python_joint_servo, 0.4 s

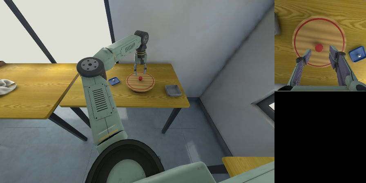R joints -18 105 91 71 76 94 136, 810 -189 149, 0 0 -100, 16 99 0, 56. Torso joints 592. Base. Camera 233 -19 581, 65 -17 -74, -24 -97 0
arm.servo_j([-0.322, 1.824, 1.580, 1.240, 1.326, 1.645, 2.372])
arm.gripper.move(0.056)
torso.move(0.592)
base.move(0.000, 0.000, 0.000)

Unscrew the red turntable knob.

arm.servo_j([-0.315, 1.780, 1.611, 1.248, 1.360, 1.598, 2.364])
